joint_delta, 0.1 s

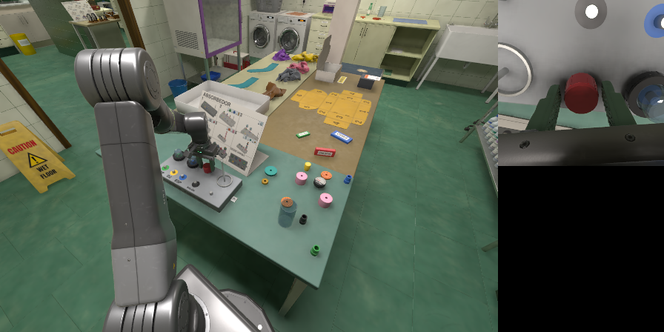R joints 45 48 78 0 53 -153, 402 -435 76, 0 0 -100, 95 32 0, 45. Torso joints 472. Base. Head -52 45. Camera -119 -66 696, 43 -56 -71, -79 -62 0

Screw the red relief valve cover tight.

R500501497500502500460
